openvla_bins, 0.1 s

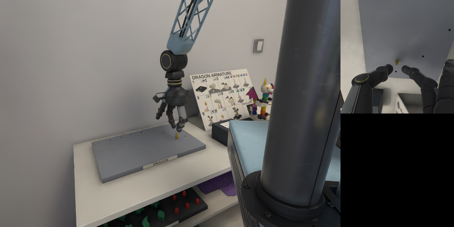R 27 52 823, 5 94 34, -50 -27 82, 22, tips 0 -23 175, 30 121 160, 0 22 178, -30 125 157. Camera 409, -4 -94 -34

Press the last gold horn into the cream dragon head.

128 128 128 128 128 128 36 128 128 128 128 128 128 128 128 128 128 128 128
